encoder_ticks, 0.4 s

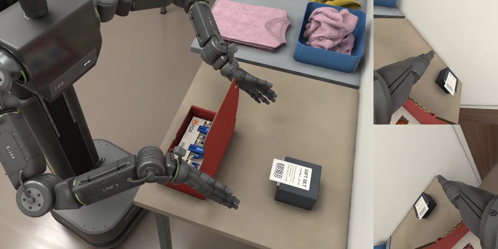R joints 46 25 -46 93 31 -47 123, 657 -17 969, 38 90 -21, 80 -43 -42, 23, tips 46 88 62, 22 118 85, 3 129 85, -15 122 81, -33 103 72. L joints 64 68 -79 112 19 -35 171, 609 252 968, 66 -72 -21, -60 -68 42, 25, tips 46 -88 62, 23 -120 81, 3 -129 86, -14 -119 85, -33 -103 72. Torso joints 680. Base. Camera 825 -464 1760, -34 52 -79, 84 54 0
2577,2328,1529,3107,2401,1517,3448,23,46,88,62,22,118,85,3,129,85,-15,122,81,-33,103,72,2781,2827,1151,3319,2259,1645,3995,25,46,-88,62,23,-120,81,3,-129,86,-14,-119,85,-33,-103,72,680,0,0,2048

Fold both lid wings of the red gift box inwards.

2476,2351,1555,3215,2277,1566,3492,23,47,87,62,22,120,82,3,129,85,-15,123,81,-33,103,72,2445,2816,1459,3409,2065,1607,4021,25,46,-88,62,23,-120,81,4,-129,85,-15,-121,82,-33,-102,73,680,0,0,2048
